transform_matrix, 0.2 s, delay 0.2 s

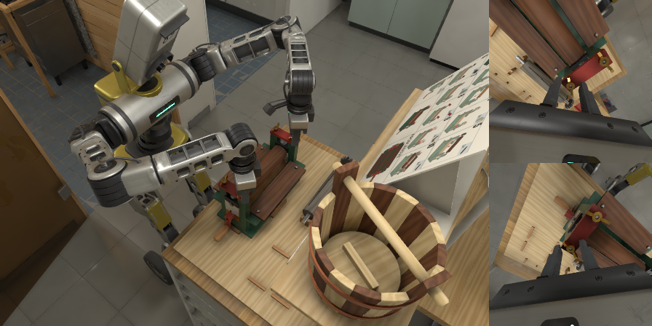R 456 -50 1113, 0 0 -100, -78 63 0, 34. L 446 200 1111, 0 0 -100, -63 77 0, 34. Base. Camera 819 -457 1932, -41 47 -79, 77 64 -2
right matrix: -0.630 -0.777 0.003 0.456 -0.777 0.630 -0.002 -0.050 0.000 -0.003 -1.000 1.113; gripper: 0.034
left matrix: -0.774 -0.633 -0.001 0.446 -0.633 0.774 0.004 0.200 -0.002 0.004 -1.000 1.111; gripper: 0.034
base: 0.000 0.000 0.000

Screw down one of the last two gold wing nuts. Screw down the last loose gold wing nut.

right matrix: -0.631 -0.776 0.004 0.456 -0.776 0.631 -0.001 -0.050 -0.001 -0.004 -1.000 1.112; gripper: 0.000
left matrix: -0.769 -0.640 -0.003 0.447 -0.640 0.769 -0.005 0.200 0.005 -0.001 -1.000 1.111; gripper: 0.000
